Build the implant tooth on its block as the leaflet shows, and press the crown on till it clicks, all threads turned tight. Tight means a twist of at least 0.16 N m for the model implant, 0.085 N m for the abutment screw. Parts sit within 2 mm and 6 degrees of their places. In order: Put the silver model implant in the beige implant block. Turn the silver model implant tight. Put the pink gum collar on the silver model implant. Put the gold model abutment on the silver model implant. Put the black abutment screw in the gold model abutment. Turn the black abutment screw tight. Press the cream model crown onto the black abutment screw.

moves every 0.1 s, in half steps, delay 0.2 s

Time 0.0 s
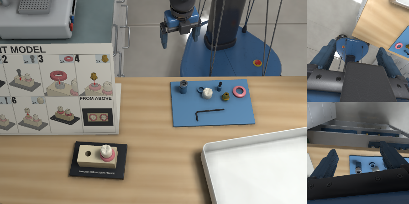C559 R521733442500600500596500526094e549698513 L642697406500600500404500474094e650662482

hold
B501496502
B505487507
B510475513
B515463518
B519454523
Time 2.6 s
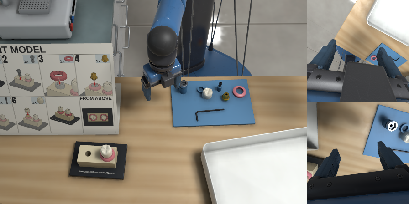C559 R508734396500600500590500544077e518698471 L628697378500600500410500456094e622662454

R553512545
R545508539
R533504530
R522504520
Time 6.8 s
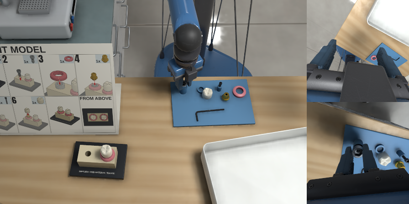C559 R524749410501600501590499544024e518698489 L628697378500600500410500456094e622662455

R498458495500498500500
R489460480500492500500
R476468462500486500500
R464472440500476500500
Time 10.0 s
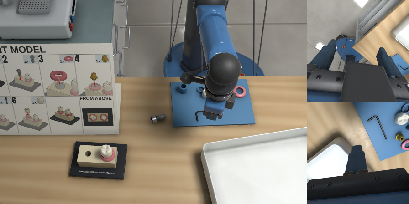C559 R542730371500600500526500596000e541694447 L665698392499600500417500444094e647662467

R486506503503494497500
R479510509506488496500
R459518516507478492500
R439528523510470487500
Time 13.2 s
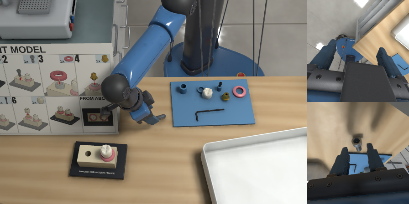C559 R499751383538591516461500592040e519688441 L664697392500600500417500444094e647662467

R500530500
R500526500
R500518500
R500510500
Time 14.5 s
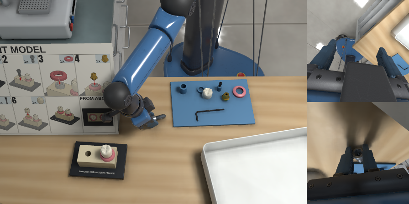C559 R499759383538591516461500592024e518688440 L664697392500600500417500444094e647662467

hold
R500486500
R498470499501500503500
R488456493502504512500
R475446486504508521500
R460444475508512533500
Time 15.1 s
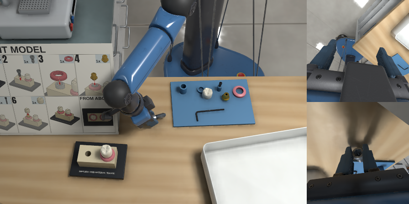C559 R499755382536592516461499592024e519688441 L664697392500600500417500444094e647662467

R448448468507516546500
R441454464505516552500
R439458463503514553500
R439460463500512554500
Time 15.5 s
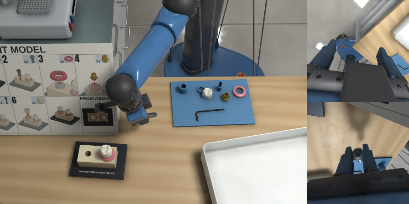C559 R491744378514597518471487595024e520687438 L664697392500600500417500444094e647662467

R438464462496510554500
R437468459493508555500
R437472458488504556500
R439476458487500555500
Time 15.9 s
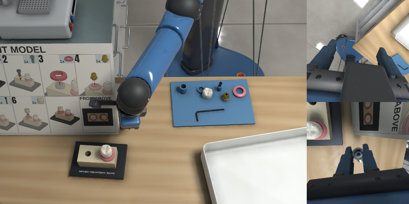C559 R477736369476595518488479597024e522685432 L664697392500600500417500444094e647662467

R437478458485498554500
R438484456482494551500
R440490457481490548500
R448500462481488542500
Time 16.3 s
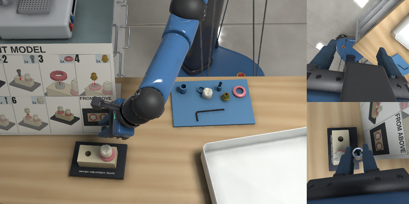C559 R462729358436576509498487599024e525683429 L664697392500600500417500444094e647662467

R461510467485488533500
R476522480490490520500
R488526491494494509500
R496522499499498504500
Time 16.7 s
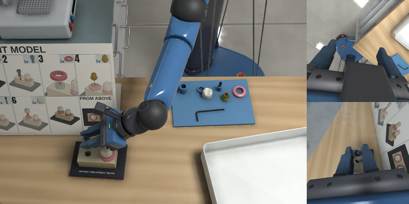C559 R452729351418557496493498600024e525683428 L664697392500600500417500444094e647662467

R500510500
hold
hold
hold
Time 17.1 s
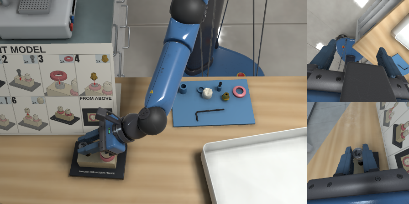C559 R450734349416553492491500600024e524682427 L664697392500600500417500444094e647662467

R500502500
R502504501
R502504501
R502506501
R500506500
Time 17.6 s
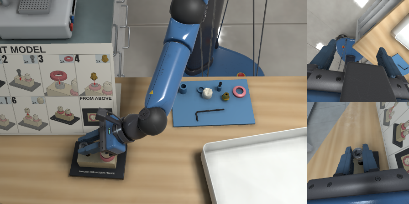C559 R451734349416553493491500600024e524682427 L664697392500600500417500444094e647662467

R500508500
R499510502
R501510503
R499510502
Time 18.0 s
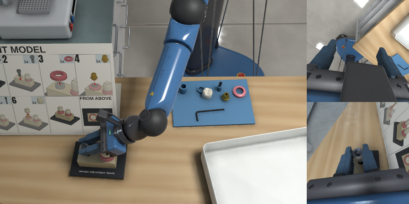C559 R451736349416553493491499600024e524682426 L664697392500600500417500444094e647662467

R497512501
R498500499
R497496501
R497496501
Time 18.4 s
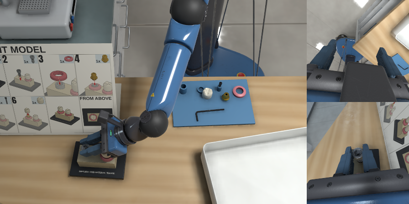C559 R451738350416553492491500600024e524681426 L664697392500600500417500444094e647662467

hold
hold
hold
R497498501499500502500
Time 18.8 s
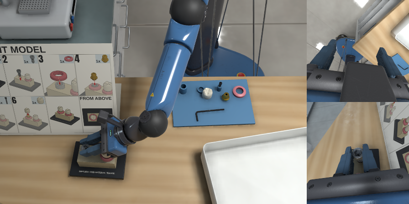C559 R451737349416554492491500600024e524681426 L664697392500600500417500444094e647662467

R496502500
R496506500
R496506500
R496506500
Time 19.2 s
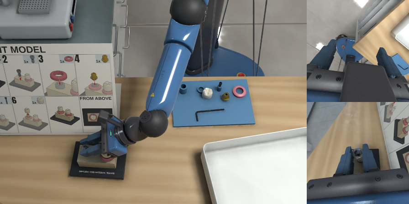C559 R451738349416553492491500600024e524681426 L664697392500600500417500444094e647662467

hold
R496504500
R497504501
hold
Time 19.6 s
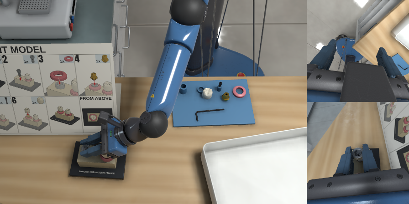C559 R451738349416553492491500600024e524681426 L664697392500600500417500444094e647662467

R496504500
R496506500
hold
R496502500
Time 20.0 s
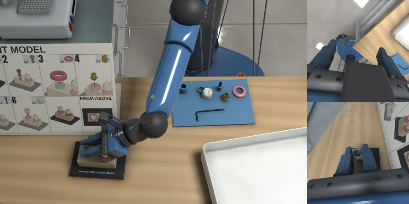C559 R451739349416553492491500600024e524681425 L664697392500600500417500444094e647662467

R496504500
hold
R496506500
hold
R497508501
hold
R499508502500502500500
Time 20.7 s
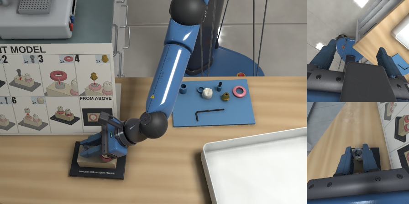C559 R451740349416553492491500600024e524680425 L664697392500600500417500444094e647662467

hold
R499506502501502503500
hold
R498506499
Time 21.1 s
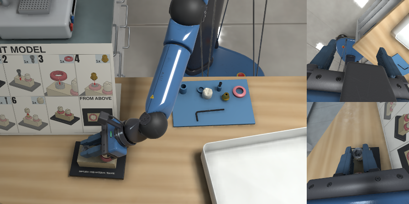C559 R451740350416553493492501600024e524680425 L664697392500600500417500444094e647662467

R497506501
R499506502
hold
hold
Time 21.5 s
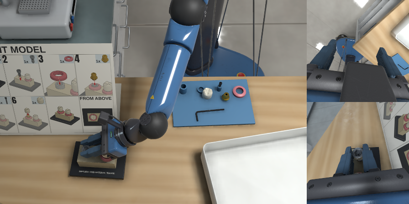C559 R451740350416553493492501600024e524680424 L664697393500600500417500444094e647662467

R499506502502498501500
hold
hold
R501506503
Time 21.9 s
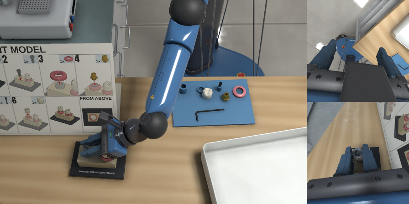C559 R451740349416554493492501600024e524680425 L664697392500600500417500444094e647662467

R500506504
R503508503
R504506501
hold
R504508501
R504508500
R503506497
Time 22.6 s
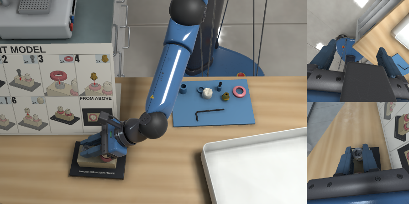C559 R451740350416554493492501600024e524680425 L664697392500600500417500444094e647662466

hold
hold
R501508498
R500506496
R499506497
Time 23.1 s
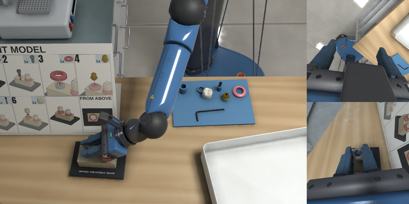C559 R451740349416554493492501600024e524680425 L664697393500600500417500444094e647662467

hold
R498506499501500503500
hold
R499506502
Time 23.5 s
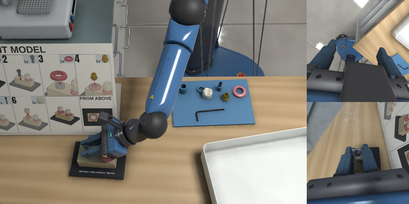C559 R451740349416554493492501600024e524680424 L664697393500600500417500444094e647662467

hold
R500506504
hold
R502506505
R504506506
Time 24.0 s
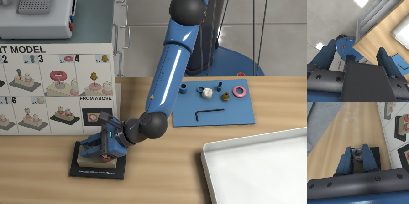C559 R451740349416554493492501600024e524680425 L664697392500600500417500444094e647662466

R506506507
R507506505
R509506506
R509508504
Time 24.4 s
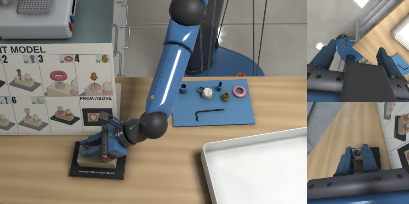C559 R451740350416553493492501600024e524681425 L664697392500600500417500444094e646662466

R510508502
R511508500
hold
R512508496
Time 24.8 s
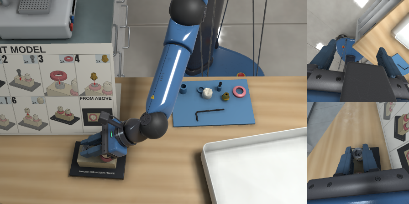C559 R451740350416553493492501600024e524680425 L663697392500600500417500444094e646662466

R511508494
R509506495
R506506496
R503506497502500501500
R503508499
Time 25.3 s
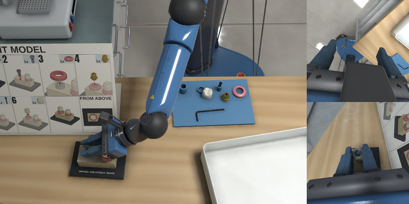C559 R451740350416553493492501600024e524680424 L663697393500600500417500444094e646662467

R500506500
R503506499
hold
R502506501500500500500
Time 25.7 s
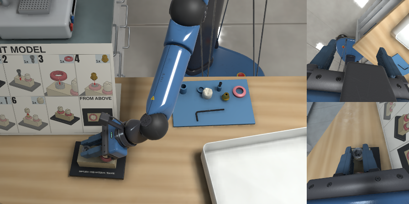C559 R451740349416553493492500600024e524680424 L664697392500600500417500444094e647662467

R502506501500502500500
R501506503
R501506503502502501500
hold
